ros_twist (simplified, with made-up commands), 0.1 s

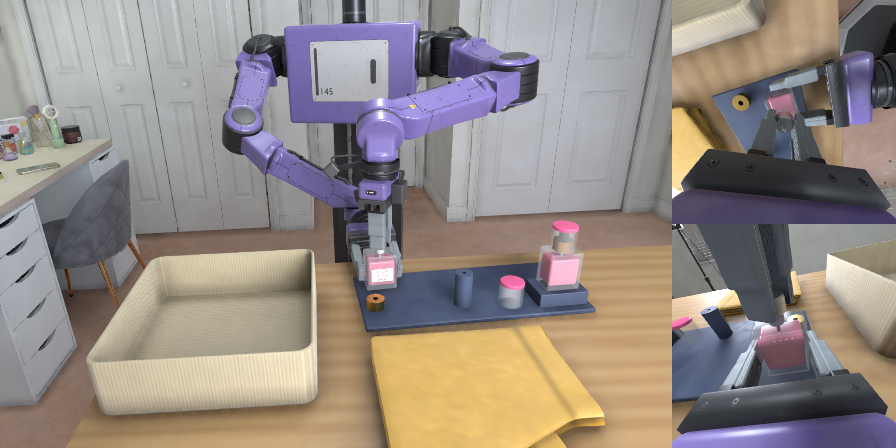R 567 143 39, 91 33 -25, 34 -94 0, 62. L 571 145 105, -1 0 -100, -99 16 1, 24. Camera 1398 271 491, -89 -23 -39, -23 97 -4

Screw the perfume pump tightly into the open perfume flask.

right_twist: {linear: {x: 0.000, y: 0.000, z: 0.000}, angular: {x: 0.00, y: 0.00, z: 0.00}}
right_gripper: {position: 0.052}
left_twist: {linear: {x: 0.001, y: 0.000, z: -0.021}, angular: {x: 0.00, y: 0.01, z: -1.01}}
left_gripper: {position: 0.000}
